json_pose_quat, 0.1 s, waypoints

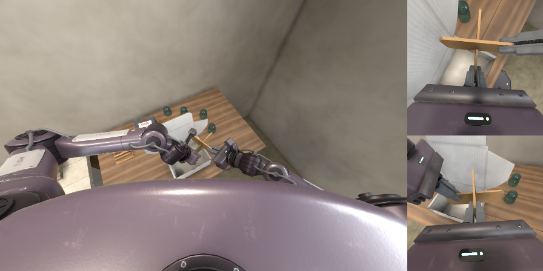R 357 -31 185, 51 64 -57, 78 -63 0, 4. L 348 45 160, 33 -27 -90, -63 -78 0, 4. Base. Head 0 62. Camera 118 0 769, 47 0 -88, 0 -100 0
{"right": {"position": [0.357, -0.031, 0.185], "rotation": [0.200, -0.800, -0.383, -0.416], "gripper": 0.004}, "left": {"position": [0.348, 0.045, 0.160], "rotation": [0.073, 0.920, -0.325, 0.205], "gripper": 0.004}, "base": [0.000, 0.000, 0.000], "head": [0.002, 1.082]}

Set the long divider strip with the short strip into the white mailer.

{"right": {"position": [0.358, -0.031, 0.166], "rotation": [0.202, -0.801, -0.381, -0.416], "gripper": 0.000}, "left": {"rotation": [0.076, 0.919, -0.328, 0.203], "gripper": 0.000}, "head": [0.013, 1.082]}
